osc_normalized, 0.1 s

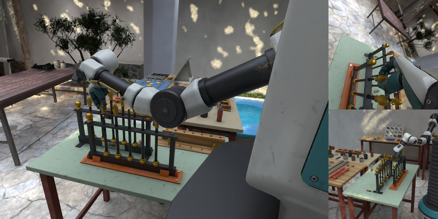R 681 -216 292, -4 -21 -98, 99 -17 -1, 16, tips 14 30 124, 24 60 125, 6 63 125, -10 43 56, -22 41 51. Base. Camera 57 250 585, 51 -77 -38, -82 -57 4

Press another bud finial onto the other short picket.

[0.002, 0.006, -0.015, 0.000, 0.000, 0.000, 0.97, 0.000, 0.000, 0.000, 0.000, 0.000, 0.000, 0.000, 0.000, 0.000, 0.000, 0.000, 0.000, 0.000, 0.000, 0.000, 0.000, 0.000, 0.000]
